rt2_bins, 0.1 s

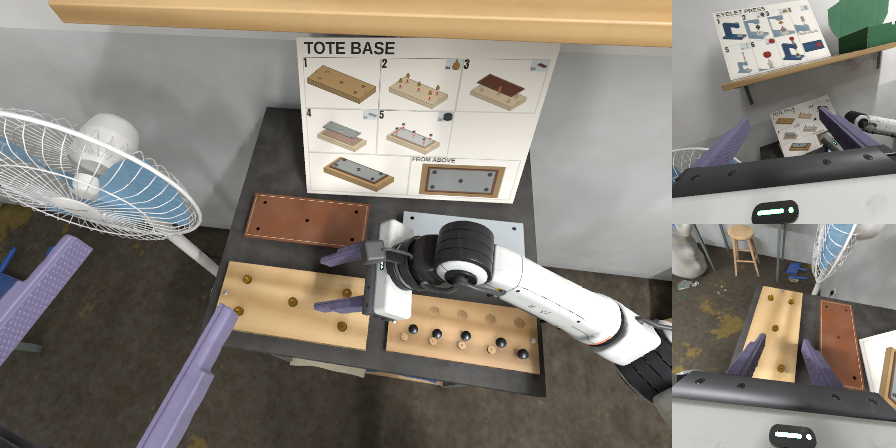R 544 17 92, 29 63 -72, 91 -42 0, 68. L 488 148 424, 75 -65 -7, -66 -75 -7, 128. Base. Camera 364 10 691, 42 -6 -90, -31 -95 -8

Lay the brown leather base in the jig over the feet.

0 146 128 129 130 127 127 41 128 128 128 128 128 128 0 128 128 128
